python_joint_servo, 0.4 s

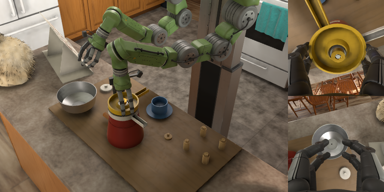R joints 7 -23 80 75 138 112 -120, 583 -286 249, 62 -17 -77, -27 -96 0, 30, tips 19 -23 147, 18 22 147, -18 23 147, -18 -23 147. L joints -17 36 46 33 114 156 15, 616 29 210, -2 -1 -100, 42 91 -2, 123, tips 18 73 146, 18 -66 148, -18 -66 148, -18 71 146. Torso joints 811. Base. Camera 1249 840 1057, -53 -57 -63, -72 69 -1
right.servo_j([0.128, -0.402, 1.391, 1.301, 2.416, 1.949, -2.100])
right.gripper.move(0.030)
right.move_thumb(0.019, -0.023, 0.147)
right.move_index(0.018, 0.022, 0.147)
right.move_middle(-0.018, 0.023, 0.147)
right.move_ring(-0.018, -0.023, 0.147)
left.servo_j([-0.297, 0.629, 0.810, 0.574, 1.985, 2.730, 0.263])
left.gripper.move(0.123)
left.move_thumb(0.018, 0.073, 0.146)
left.move_index(0.018, -0.066, 0.148)
left.move_middle(-0.018, -0.066, 0.148)
left.move_ring(-0.018, 0.071, 0.146)
torso.move(0.811)
base.move(0.000, 0.000, 0.000)

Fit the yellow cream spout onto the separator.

right.servo_j([0.128, -0.397, 1.387, 1.304, 2.413, 1.955, -2.104])
right.move_thumb(0.019, -0.024, 0.147)
right.move_index(0.018, 0.023, 0.147)
right.move_ring(-0.018, -0.022, 0.147)
left.servo_j([-0.297, 0.625, 0.805, 0.576, 2.004, 2.711, 0.280])
left.gripper.move(0.109)
left.move_index(0.018, -0.064, 0.148)
left.move_middle(-0.018, -0.064, 0.149)
left.move_ring(-0.018, 0.069, 0.147)
